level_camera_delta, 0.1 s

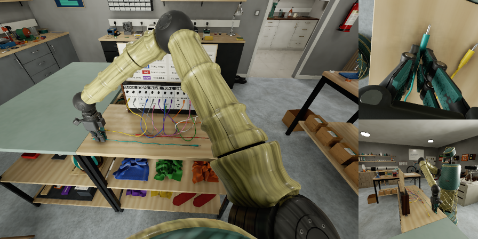R -419 595 549, -4 100 1, 7 -1 100, 8. Base. Head -37 40. Camera 622, 0 65 76, 100 0 0

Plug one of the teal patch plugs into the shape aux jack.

R508451501500506500492 B500500500
